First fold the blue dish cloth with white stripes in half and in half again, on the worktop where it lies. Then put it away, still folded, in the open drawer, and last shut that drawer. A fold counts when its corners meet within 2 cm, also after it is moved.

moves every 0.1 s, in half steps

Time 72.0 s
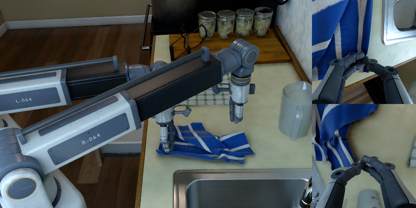C538 R552678457500600500504500600000t500496645i512503647m488503646e530619445 L494688434502591458483459410000t500504643i512493646m488495645e467632457

hold
L496498499
Rm500502500
hold
hold
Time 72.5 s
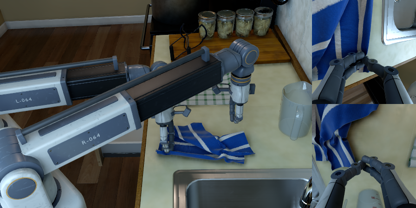C538 R552678457500600500504500600000t500495645i512503647m488503646e530619445 L494688434502591458483459410000t500504643i512493646m488495645e467632457

Rt500500499i500500499 L498498499
Rm500501500
hold
Rt500501500i500499500m500499500
R496496488502502501500t500499500i500501500m500501500
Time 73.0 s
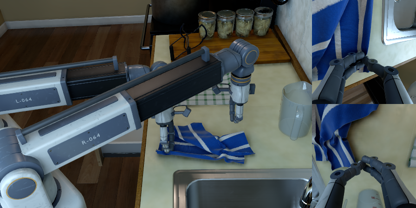C538 R552678457500600500504500600000t500495644i512503646m488504646e530619445 L494688434502591458483459410000t500504643i512493646m488495645e467632457

R494496468504504499500t500493501i500507501m500507501
R491496444506506500500t500486501i500513501m500514501
R488498428507508498500t500485501i500514501m500515501
R487498420509510499500t500490500m500510500
R486496417509510499500t500496500
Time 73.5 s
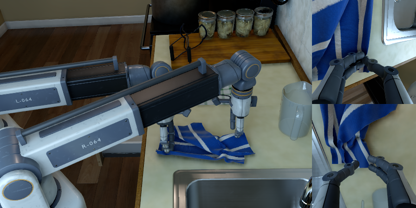C538 R550678442501600506511494599020t500480645i512517647m488518647e527620430 L494688434502591458483459410000t500504643i512493646m488495645e467632457

R486496415508510501500
R486496417508510501500
R488498424509510499500
R489496437507508498500t500501500m500499500
R491496459
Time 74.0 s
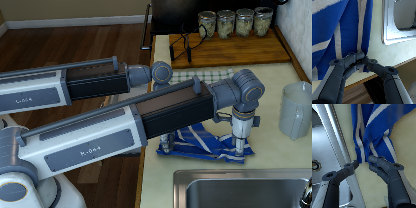C538 R547678424502599513518487597021t500480645i512518647m488519646e522620410 L494688434502591458483459410000t500504643i512493646m488495645e467632457

R496496482500502500500
R497498495
hold
hold
R496510501503500499500i500499499
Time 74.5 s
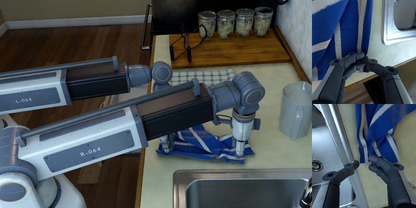C538 R547678422502599513519487597020t500481645i512518647m488518646e521620408 L494688434502591458483459410000t500504643i512493646m488495645e467632457

R492524499t500503499i500496498m500498499
R492534497504500499500t500502500i500499500m500499500
R494532498i500498500m500498500
R496528499t500505498i500496499m500496499
R496524499t500499500i500501500m500501500
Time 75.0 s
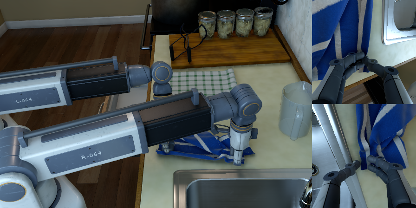C538 R546686422503599515519485597013t500485644i512514646m488515646e520627406 L494688434502591458483459410000t500504643i512493646m488495645e467632457

R498512499t500499501i500501501m500501501
hold
hold
hold
hold
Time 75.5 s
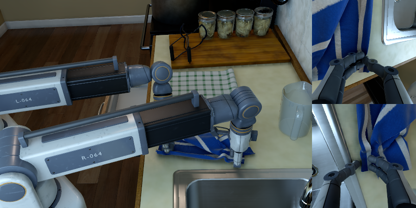C538 R546687422503599515519485597017t500482646i512516647m488517647e520628406 L494688434502591458483459410000t500504643i512493646m488495645e467632457

R497498501
R497500501
R498502499
R498504499
hold
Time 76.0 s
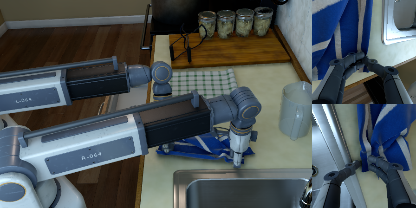C538 R546688422503599515519485597016t500483645i512516647m488517647e520629406 L494688434502591458483459410000t500504643i512493646m488495645e467632457

hold
hold
Rt500498501
hold
hold
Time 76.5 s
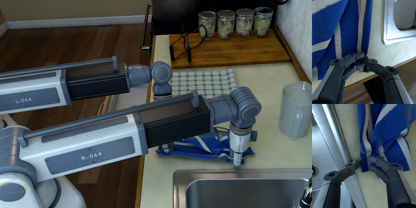C538 R546688422503599515519485597016t500483645i512516647m488517647e520629406 L494688434502591458483459410000t500504643i512493646m488495645e467632457

R497502501500500500500
R497502501498500499500t500497501
hold
hold
hold
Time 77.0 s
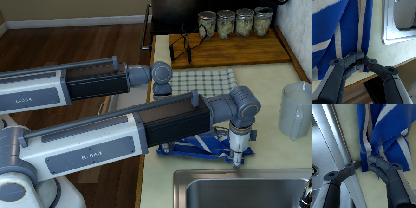C538 R546688422503599514519486597016t500483645i512516647m488517647e520629407 L494688434502591458483459410000t500504643i512493646m488495645e467632457

Rt500497501
hold
hold
R498502499499502502500t500501500i500498499m500498499
Rt500505498i500494498m500494498
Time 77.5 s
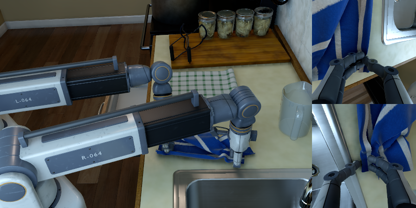C538 R546688422502599513520487597015t500484645i512515647m488516647e520629407 L494688434502591458483459410000t500504643i512493646m488495645e467632457

R497502497499500502500t500509497i500492497m500492497
R497502497t500512496i500490497m500490497
R497500495503500499500t500510496i500492497m500492497
R497498495504500499500t500507497i500494498m500494498
R496500494507500498500i500495499m500495499
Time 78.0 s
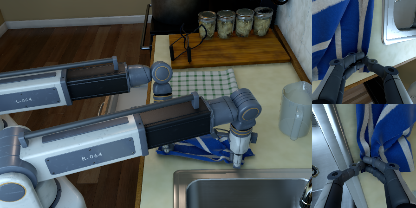C538 R546689421502599514519485597000t500494641i512506643m488508644e520629406 L494688434502591458483459410000t500504643i512493646m488495645e467632457

R496502494t500505499
R496502494504500499500 L498498499
R497504495504500499500t500506498m500494498
R497504495i500495498m500493498
R497502495t500506497
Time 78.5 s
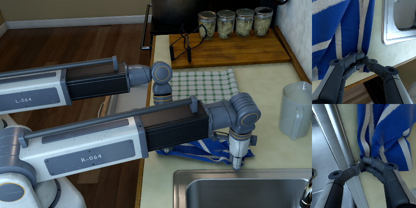C538 R546689420504598519519481596000t500495642i512505644m488508644e519630403 L494688434502591458483459410000t500504643i512493646m488495645e467632457

hold
hold
hold
R499482504498502499500 L499478504501502498500
R501462511496502499500 L499458508503504499500
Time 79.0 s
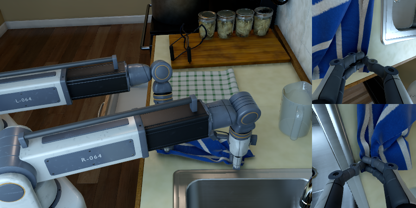C538 R546687420504598518520481596000t500495642i512504644m488507645e519629403 L494686435502591459482460410000t500504643i512493646m488495645e467631457

R501444517494504498500 L498444512
R500438519494504498500m500493497 L497442514503502499500
R501436517495504496500t500507497 L496440513503504499500
R501438517495504496500 L496442513
R499442516i500495498 L498446512502504501500
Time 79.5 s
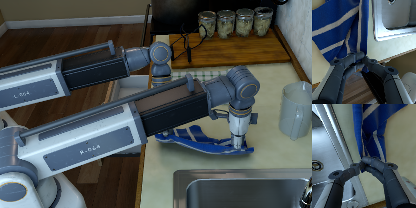C538 R546673424507599513523485596000t500495642i512504644m488507645e518617409 L494672438502592461479462410000t500504643i512493646m488495645e467619458

R499450515496502499500 L497454509
R499468508 L498470506
Rm500492497
hold
hold
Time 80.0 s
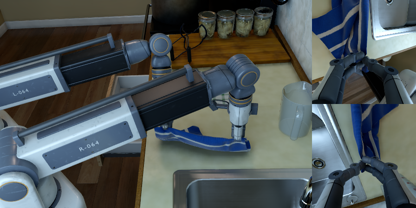C538 R547668426507599512523487596000t500495643i512504644m488507645e518612411 L494667439501592461478462410000t500504643i512493646m488495645e468614459

hold
hold
hold
hold
R497476514501500498500 L497476514505500497500
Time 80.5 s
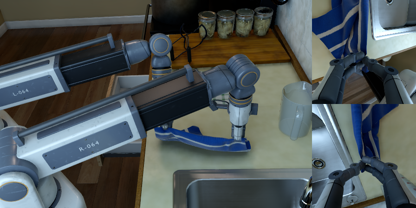C538 R547668426507599512523487596000t500495643i512504644m488507645e518612411 L494667439501592461478462410000t500504643i512493646m488495645e468614459

R498454531501500496500 L497454528508498496500
R499434546500498494500 L494434542510498495500
R499426552501498492500 L493428546513496494500
R500422555503498492500 L494422549515496494500
R500422555503498492500 L494422551515496494500
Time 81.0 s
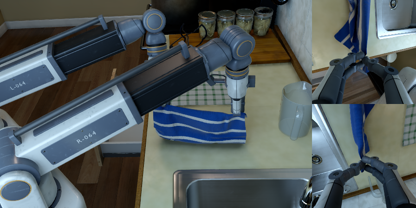C538 R547651438512598513521484596000t500495643i512504644m488507645e517600420 L494650450506595471479473406000t500504643i512493646m488495645e465600463

R500422555502498494500 L495422551514498496500
R500422557502498494500 L495424551514498496500
R502426558502500494500 L497428552512496496500
R501430559502500494500 L496432556511496493500
R500436561502500494500 L497436558510498495500
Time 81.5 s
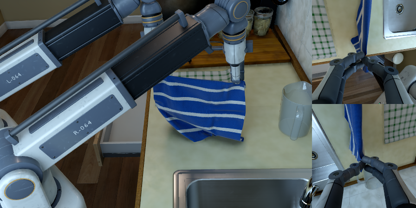C538 R548635451517598514520482596000t500495643i512504644m488507645e517585432 L494634463511597480481483403000t500504643i512493646m488495645e463584469

R498438563502500494500 L499440561510500495500
R500442563504500495500 L499444559508500496500
R500444563504500495500 L499446561508500494500
R500452557 L499454554
R497460546503500497500 L498462544505500497500
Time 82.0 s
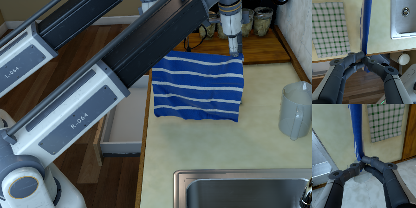C538 R549621467520597516519480596000t500495643i512504644m488507645e517573445 L494621478515598487481490402000t500504643i512493646m488495645e463572479

R498476525 L499476523
L497488508503500499500
R498496499
hold
hold
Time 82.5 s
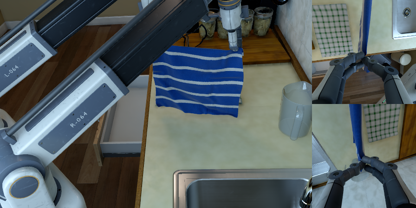C538 R549618470521596517519479596000t500495643i512504644m488507645e517571447 L494618481515598489481492402000t500504643i512493646m488495645e463569481

hold
hold
R497498497
hold
hold
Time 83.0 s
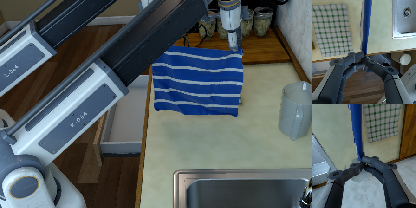C538 R549618470521596517519479596000t500495643i512504644m488507645e517571447 L494618481515598489481492402000t500504643i512493646m488495645e463569481

hold
hold
hold
hold
hold
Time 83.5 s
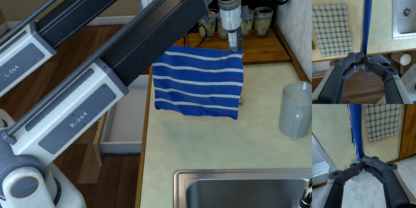C538 R549618470521596517519479596000t500495643i512504644m488507645e517571447 L494618481515598489481492402000t500504643i512493646m488495645e463569481

hold
hold
hold
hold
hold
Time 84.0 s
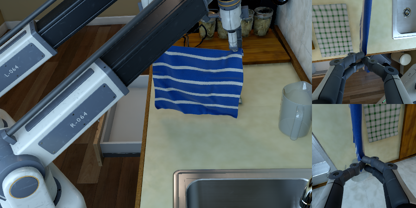C538 R549618470521596517519479596000t500495643i512504644m488507645e517571447 L494618481515598489481492402000t500504643i512493646m488495645e463569481

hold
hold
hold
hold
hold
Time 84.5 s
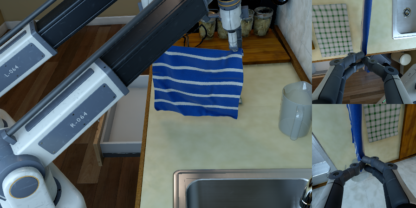C538 R549618470521596517519479596000t500495643i512504644m488507645e517571447 L494618481515598489481492402000t500504643i512493646m488495645e463569481

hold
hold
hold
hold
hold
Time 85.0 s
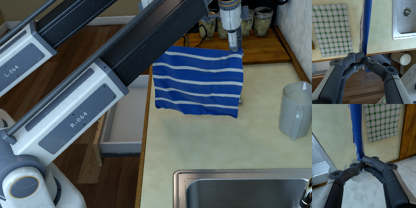C538 R549618470521596517519479596000t500495643i512504644m488507645e517571447 L494618481515598489481492402000t500504643i512493646m488495645e463569481

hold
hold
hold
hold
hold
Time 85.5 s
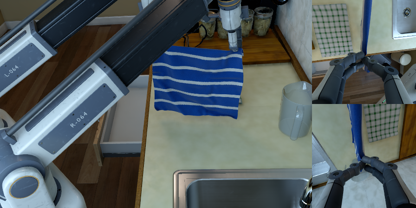C538 R549618470521596517519479596000t500495643i512504644m488507645e517571447 L494618481515598489481492402000t500504643i512493646m488495645e463569481

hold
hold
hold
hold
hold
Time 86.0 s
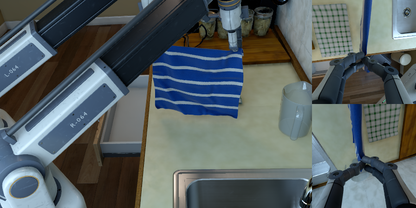C538 R549618470521596517519479596000t500495643i512504644m488507645e517571447 L494618481515598489481492402000t500504643i512493646m488495645e463569481

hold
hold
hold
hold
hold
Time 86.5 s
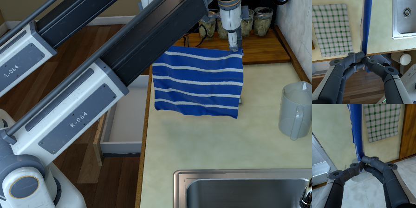C538 R549618470521596517519479596000t500495643i512504644m488507645e517571447 L494618481515598489481492402000t500504643i512493646m488495645e463569481

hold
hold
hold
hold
R499514491 L498514489500498500500
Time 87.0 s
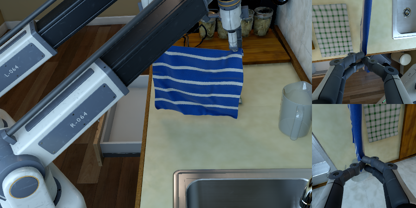C538 R549618470521596517519479596000t500495643i512504644m488507645e517571447 L494618481515598489481492402000t500504643i512493646m488495645e463569481

R498530482499498502500 L499530477499496502500
R498536468497496503500 L498538463499496504500
R499530460497496503500 L498532457499498504500
R498526451496496505500 L496528448497498503500
R495526446496498505500 L496526444494498504500
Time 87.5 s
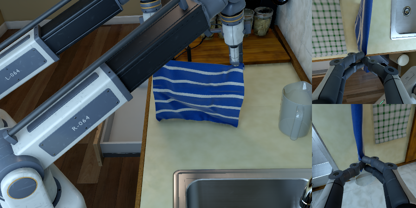C538 R549627461517597516516481597000t500495643i512504644m488507645e518578441 L494627471513598487484489402000t500504643i512493646m488495645e463576474

R496524442494498506500 L497524440494500504500
R496522442494498506500 L496522442494500504500
R498522444494498504500 L496524442494500504500
R496526444494498504500 L496526442494498504500
R496530444494498504500 L496530442494498504500
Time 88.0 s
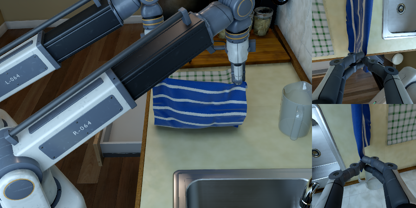C538 R548634447513599511516487598000t500495643i512504644m488507645e519583431 L493634456509598483485484402000t500504643i512493646m488495645e464583464

R496532444496500505500 L496532442493500502500
R495536446496500505500 L496536444493500502500
R494536447 L496538444492500504500
R496536448497498503500 L497538446494500504500
R496536448496498505500 L497538446494500504500
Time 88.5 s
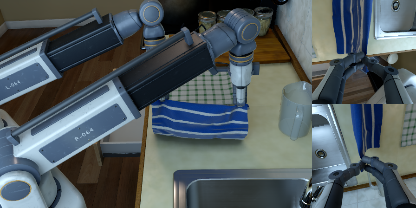C538 R547644433509599509515490598000t500495643i512504644m488507645e519591420 L493644442506597478486479403000t500504643i512493646m488495645e465591454

R497534453 L496536450495500503500
R496528461497500503500 L495530458495500503500
R496516475 L496516475
L497504491
hold
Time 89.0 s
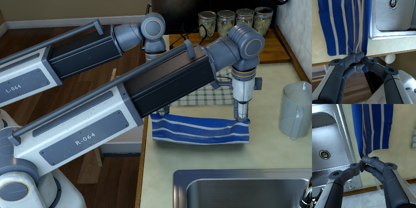C538 R547649426507599507515492599000t500495643i512504644m488507645e520596414 L492649435504597475486476404000t500504643i512493646m488495645e465597449

hold
hold
hold
R497496501
hold
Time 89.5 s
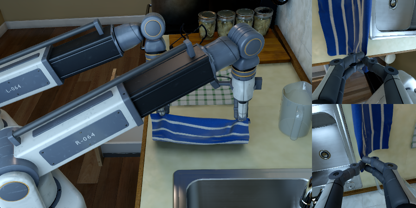C538 R547649427507600507515492599000t500495643i512504644m488507645e520596414 L492649435504597475486476404000t500504643i512493646m488495645e465597449

R497496501
hold
hold
R501516511504498499500 L501518509503500499500
R503536522509496499500 L502540518506498500500
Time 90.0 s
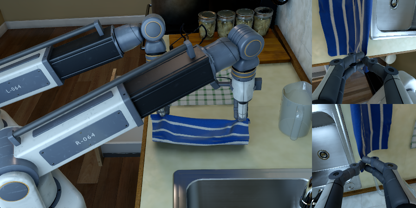C538 R547651428507599509514490598000t500495643i512504644m488507645e520597415 L493652436504597476486477404000t500504643i512493646m488495645e465598449

R504552531511496498500 L504554527509496499500
R502552537514496496500 L504554533511496499500
R502548543516496497500 L502550539520496498500
R502544549515496499500 L502542543528498499500
R503540554515496501500 L502538545534498499500
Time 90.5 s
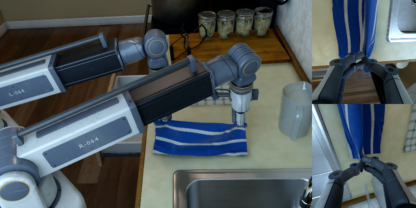C538 R549664439508597521511478597000t500495643i512504644m488507645e521609417 L494665446505600492489493401000t500504643i512493646m488495645e466608449

R502538558515498501500 L502536549536498499500
R502536556517498499500 L500536549536498499500
R503536554517498499500 L501536547534498499500
R502536549515498499500 L501536542532498498500
R500536544513500498500 L502538539532498498500
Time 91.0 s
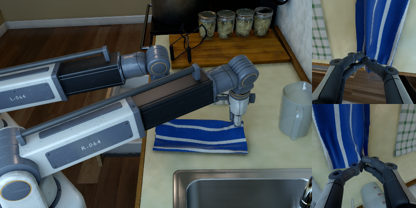C538 R550674453507594533509466594000t500495643i512504644m488507645e522619422 L495675458506597521490522403000t500504643i512493646m488495645e466617445

R500534538513500498500 L501536536530500498500
R498530531513500500500 L500532532528500499500
R497516520508498501500 L498520518517500499500
R497504508
hold
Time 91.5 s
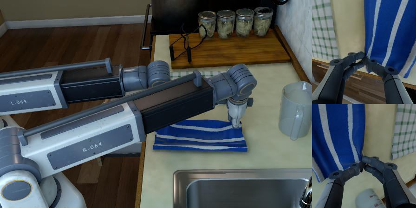C538 R551680458507591540508460591000t500495643i512504644m488507645e523626424 L496680464507593536491537407000t500504643i512493646m488495645e466625442

L498498499501500498500
hold
hold
hold
R498510499501502498500 L496510501500498500500
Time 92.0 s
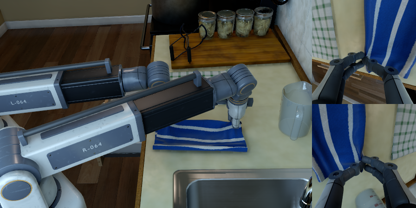C538 R551680458507591540508460591000t500495643i512504644m488507645e523626424 L496681464508593537491537408000t500504643i512493646m488495645e466625442

R499522497 L494522500
R498526493491500501500 L495524496493500502500
R499516489482500502500 L497516491484500503500
R499510489475500504500 L498510489475500504500
R498506487471500505500 L498508487473500506500
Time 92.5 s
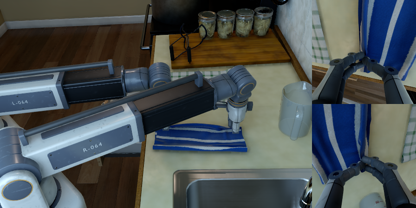C538 R551685456506596529509471595000t500495643i512504644m488507645e524628427 L495686462505597525491526404000t500504643i512493646m488495645e466628445

R499506485468500506500 L499506485471500505500
R496504486471500505500 L499506485473500504500
R498502489480500502500 L497502491482500502500
R497498495491500501500
hold
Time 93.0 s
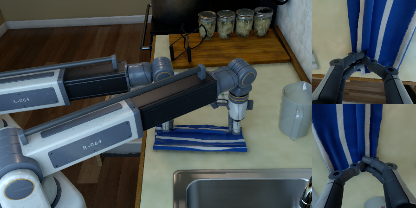C538 R551686453503599512510488599000t500495643i512504644m488507645e526627435 L495687459502599511490511401000t500504643i512493646m488495645e468627451

hold
R496480492 L497482491496500499500
R498462482 L498464482495500496500
R498450474 L496452475495500496500
R498450470 L497450472495500496500
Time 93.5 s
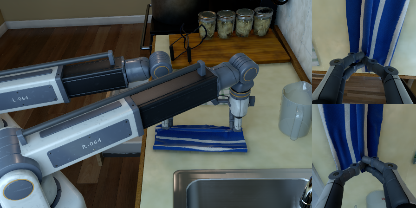C538 R551680450503599512510488599000t500495643i512504644m488507645e526623432 L495681455504600508490508401000t500504643i512493646m488495645e467623450

R497450465 L496450467492500497500
R497450459499500502500 L496450461489502501500
R496452454497500501500 L496450454487502502500
R496454448496500501500 L498454451484500503500
R496460444496500501500 L497460446485500501500
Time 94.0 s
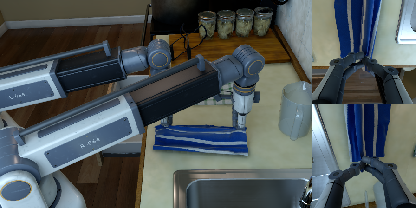C538 R550668438502599510510490599000t500495643i512504644m488507645e526613424 L495669444503600497490498401000t500504643i512493646m488495645e467613446

R495468439496500501500 L496468442487500502500
R496484437496500501500 L496482437489500502500
R495496439494500500500 L495496439
R496514450496500501500 L496514450493500502500
R496528467 L496528467
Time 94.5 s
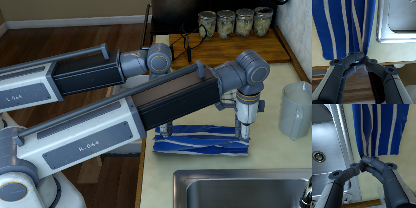C538 R549668424501600507510493599000t500495643i512503644m488507645e525611413 L494668430501599490490490401000t500504643i512493646m488495645e468611438

R497536491503500499500 L499536489
R499538510507500498500 L499538508
R498534525509500499500 L498534525504500499500
R498528531511500498500 L498528531509500497500
R498518537516500497500 L498520537516500497500
